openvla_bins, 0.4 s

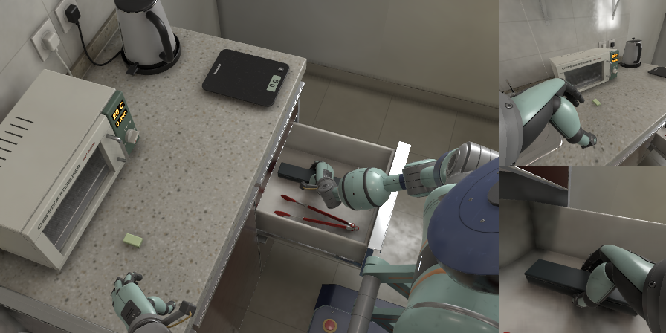R 210 37 1866, -32 23 92, 37 -86 34, 44, tips 14 16 124, 21 75 125, 3 75 125, -12 75 122. L -190 248 1059, 19 8 98, 83 52 -20, 70, tips 15 -4 124, 21 -89 125, 4 -90 126, -12 -90 122. Camera 1987, -5 -54 -84

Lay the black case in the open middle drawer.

128 127 126 128 128 128 136 128 123 128 128 133 128 128 133 128 128 132 128 128 128 128 128 128 128 187 128 128 128 128 128 128 128 128 128 128 128 128
